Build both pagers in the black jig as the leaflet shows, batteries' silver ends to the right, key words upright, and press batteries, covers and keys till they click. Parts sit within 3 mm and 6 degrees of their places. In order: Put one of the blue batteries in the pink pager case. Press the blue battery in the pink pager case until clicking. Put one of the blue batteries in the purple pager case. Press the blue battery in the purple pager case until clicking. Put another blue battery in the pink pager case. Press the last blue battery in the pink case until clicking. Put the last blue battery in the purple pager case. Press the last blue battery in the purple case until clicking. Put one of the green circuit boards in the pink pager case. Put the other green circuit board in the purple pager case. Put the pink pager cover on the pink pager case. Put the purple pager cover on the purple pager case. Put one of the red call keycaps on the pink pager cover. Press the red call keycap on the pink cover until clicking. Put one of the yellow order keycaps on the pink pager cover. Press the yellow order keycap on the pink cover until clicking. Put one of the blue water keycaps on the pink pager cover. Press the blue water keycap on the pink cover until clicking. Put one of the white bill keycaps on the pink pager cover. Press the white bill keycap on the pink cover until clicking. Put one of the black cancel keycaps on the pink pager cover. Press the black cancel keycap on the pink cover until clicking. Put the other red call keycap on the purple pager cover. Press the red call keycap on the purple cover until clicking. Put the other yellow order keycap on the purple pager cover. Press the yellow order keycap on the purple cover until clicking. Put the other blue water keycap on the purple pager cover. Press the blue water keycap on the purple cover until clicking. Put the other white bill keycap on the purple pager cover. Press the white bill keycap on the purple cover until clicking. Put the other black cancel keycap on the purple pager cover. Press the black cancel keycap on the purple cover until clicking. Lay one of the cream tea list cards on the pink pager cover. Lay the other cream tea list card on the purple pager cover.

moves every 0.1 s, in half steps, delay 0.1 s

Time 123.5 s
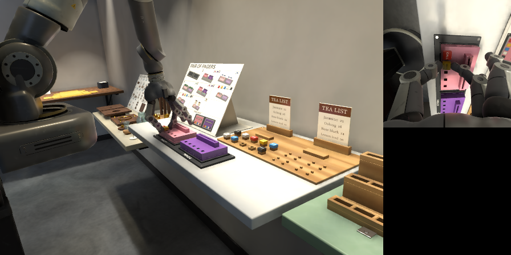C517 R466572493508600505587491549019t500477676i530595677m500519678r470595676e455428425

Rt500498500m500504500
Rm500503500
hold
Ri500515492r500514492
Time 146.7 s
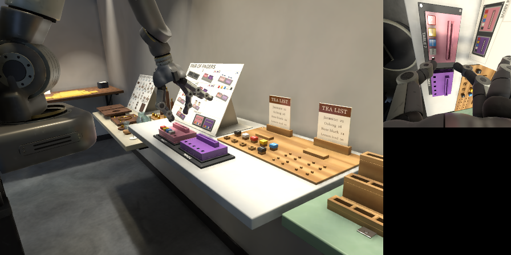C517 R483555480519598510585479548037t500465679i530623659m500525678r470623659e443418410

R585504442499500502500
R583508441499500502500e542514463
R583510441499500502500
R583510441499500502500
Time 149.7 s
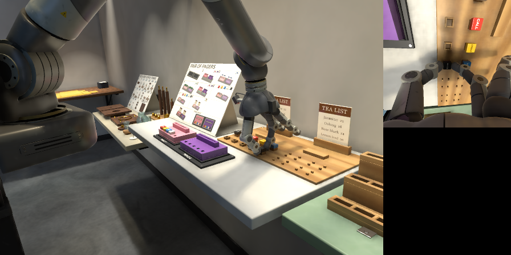C517 R545577437511599506586488549017t500479676i530621660m500520678r470622660e479443388

Rt500507498i500492506m500490497r500491507
R500488500i500491507r500491507
R500466500i500493505r500492506
R500442500i500493505r500493505e477476486
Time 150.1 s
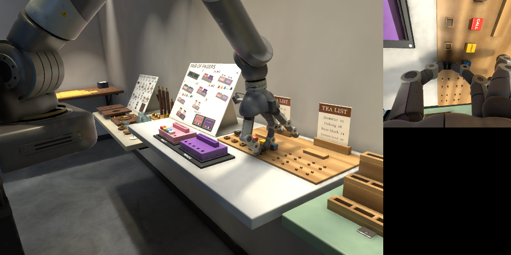C517 R545576437511599506586488549016t500479676i530614666m500518678r470614666e479443388

R498426501i500496503r500496503
R486424508i500496502
R461430524i500499501
R436450537
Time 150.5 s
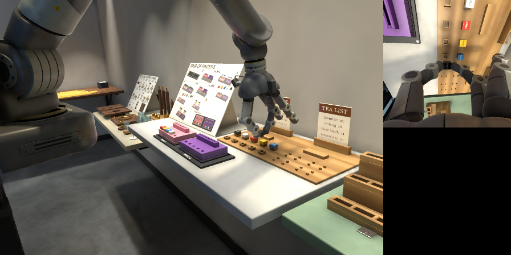C517 R544562438511599506586487549015t500480676i530608670m500518678r470608670e472436386

R418476546
R408492551
R405498554501500502500e461472524
R405500552e465476523
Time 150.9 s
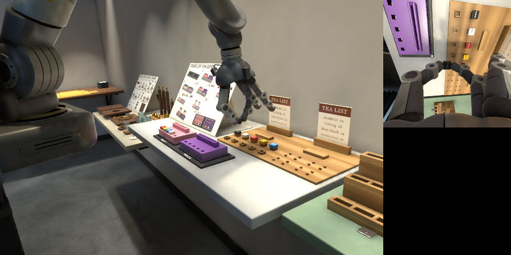C517 R527555447511599506586487549015t500480676i530606672m500518678r470608670e461426391

R405500552e464478527
R405500552e463478529
R403500553e465482529
R405500552
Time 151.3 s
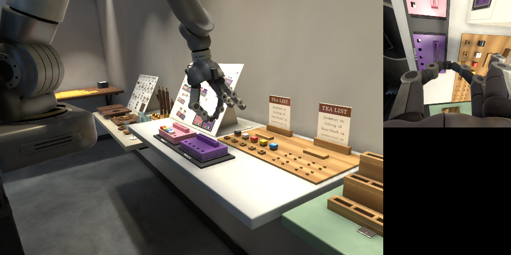C517 R506555459511599506586487549015t500480676i530606672m500518678r470608670e452421396

R407502552
R407506552501500502500
R408514551
R432530538
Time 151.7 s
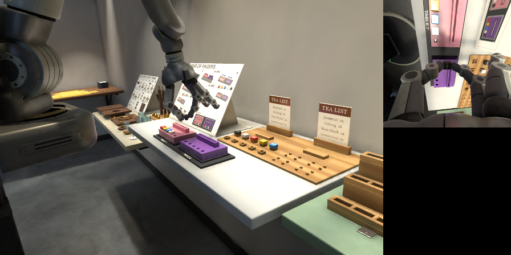C517 R485555470511599506586488549015t500480676i530606672m500518678r470608670e445418403

R469554517
R495562504
R501548498
R499526498
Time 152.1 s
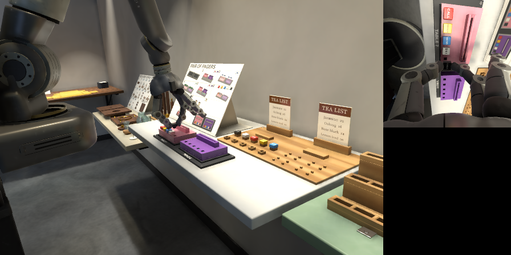C517 R476565475510599506586488549015t500480676i530606672m500518678r470608670e449421411

R500512500
R502504499
hold
hold
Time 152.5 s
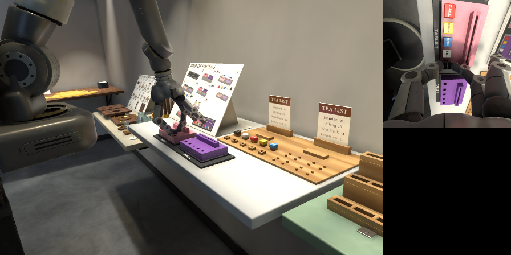C517 R476569475510599506586488549015t500480676i530606672m500518678r470608670e451422413

hold
hold
R500500500499502502500
R498500501497502505500
